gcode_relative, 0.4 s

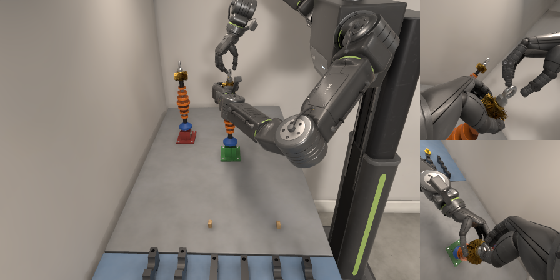R 411 -61 361, -21 -8 -97, 93 30 -23, 16, tips 12 24 104, 16 53 105, 3 53 105, -10 54 102, -23 52 92. L 416 -65 297, -43 -90 -9, -90 43 -1, 49, tips 13 -8 104, 17 -70 105, 3 -70 105, -10 -69 102, -24 -67 92. Base. Camera 412 975 663, 7 -87 -49, -100 -5 -4

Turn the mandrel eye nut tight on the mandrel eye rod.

T1 G91 G1 X-6.4 Y-6.9 Z-0.1 A0.1 B0.3 C50.9 S17.3
T1 M100 (index) 1.0 0.0 0.5
T1 M100 (little) 0.0 3.1 0.0
T2 G91 G1 X-0.1 Y-0.3 Z0.0 A0.0 B0.0 C0.0 S34.1
